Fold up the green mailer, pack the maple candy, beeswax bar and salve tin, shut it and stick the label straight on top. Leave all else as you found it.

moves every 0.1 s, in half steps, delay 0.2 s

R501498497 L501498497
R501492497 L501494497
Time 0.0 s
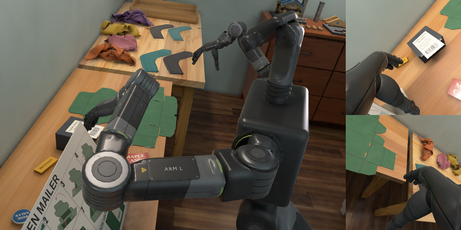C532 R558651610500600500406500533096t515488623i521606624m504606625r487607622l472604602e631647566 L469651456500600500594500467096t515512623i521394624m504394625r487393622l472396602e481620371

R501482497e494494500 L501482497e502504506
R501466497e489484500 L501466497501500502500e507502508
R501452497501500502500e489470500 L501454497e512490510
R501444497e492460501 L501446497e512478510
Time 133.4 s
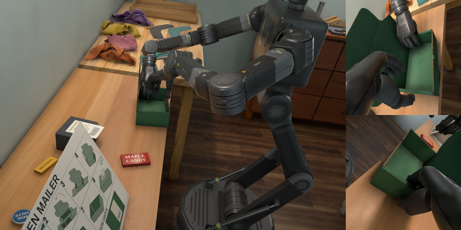C532 R497689588501600493510493401005t516538623i521558624m504558624r488558622l472561609e559625643 L508659538500600500556500417054t515488624i521419625m504418626r487418621l473416609e550601445

Ri499493498
Rt501515495l500499500
Rt501514495l500499500
R503498501i500493498 L503498503
R503498503
Rt501512496i500494498l500499500
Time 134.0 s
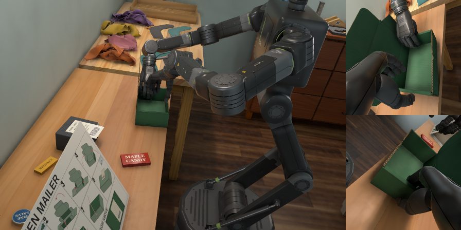C532 R497689588501600493510493401005t516538624i520558625m504558624r488558622l472559609e559625643 L508659538500600500556500417054t515488624i521419625m504418626r487418621l473416609e550601445

Rt501511496
Rt501510496i500495498
Rl500499500
Rt501505498i500498499m500499499
Rt500501500i499500500m500501500r500501500l500501500
Rt500499500i500501500
Rt500499500i500502500m500502500r500502500l500503500
Rt500498500i500502500m500502500r500503500l500503500
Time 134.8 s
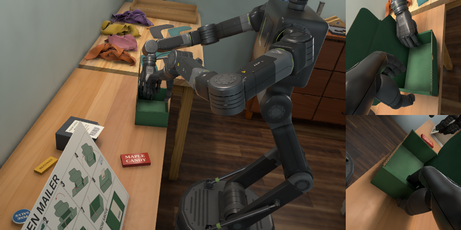C532 R497689588501600493510493401008t516537624i520559625m504559624r488558622l473558609e559625644 L508659538500600500556500417054t515488624i521419625m504418626r487418621l473416609e550601446

Rt500497500i500503500m500503500r500504500l500504500
Rt500490500i500508500m500509501r500509500l499511500
Rt499485500i500514500m500514501r500509500l500512500
Rt499481500i500518500m500515501r500514500l501514500
Rt499485500m500514500r500511500l501512500
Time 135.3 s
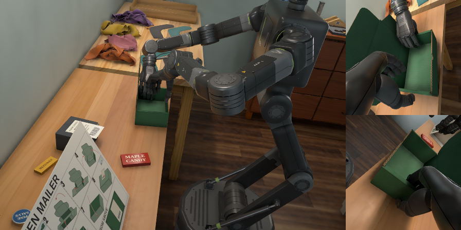C532 R497689588501600493510493401015t516533624i521563625m504563624r488563622l472564609e559625644 L508659538500600500556500417054t515488624i521419625m504418626r487418621l473416609e550601446

Ri500507500m500508500r500511500l500509500
Rr500507500l499507500
hold
hold
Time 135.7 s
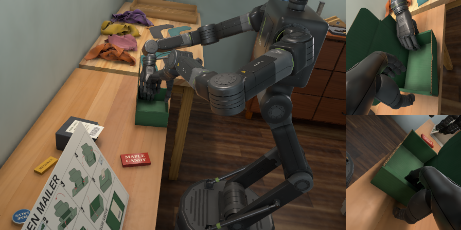C532 R497689588501600493510493401052t515514624i521581625m504580625r488578622l473580610e559625644 L508659538500600500556500417054t515488624i521419625m504418626r487418621l473416609e550601446

hold
hold
R503490503500504500500
R505478509500510500500
R507464514500514500500e515486539
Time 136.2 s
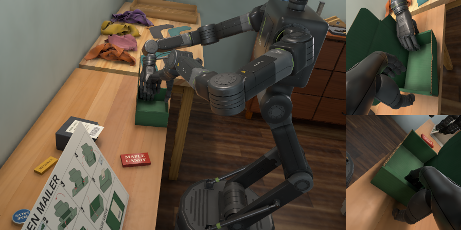C532 R497689588501600493510493401053t515513624i521581625m504581625r488582622l472584610e559625644 L508659538500600500556500417054t515488624i521419625m504418626r487418621l473416609e550601446

R509456512500516500500e514482542
R508450505500518500500e515480539
R511444500502518499500
R514438497504518500500
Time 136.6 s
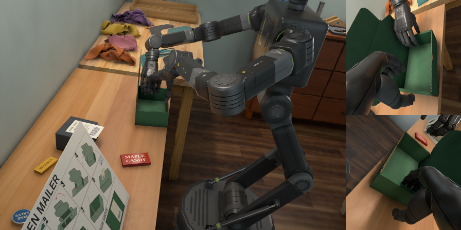C532 R498683590500600493500493400053t515513624i521581625m504581625r488582622l472584610e562623650 L508659538500600500556500417054t515488624i521419625m504418626r487418621l473416609e550601445

R516430492504518500500
R514442491504514500500
R507466495502508499500
hold
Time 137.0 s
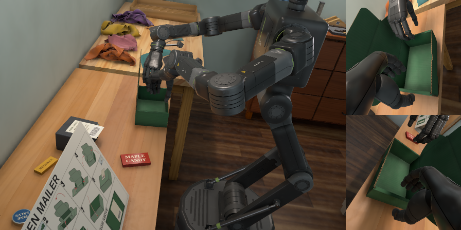C532 R500670590499600496487496401053t515513624i521581625m504581625r488582622l472584610e564618658 L508659538500600500556500417054t515488624i521419625m504418626r487418621l473416609e550601446

hold
hold
L508502463503510501500t500503500i500497500m500498499r500497500l500498500
L513508427503518501500t500508500i500492500m500492499r500492500l500495500
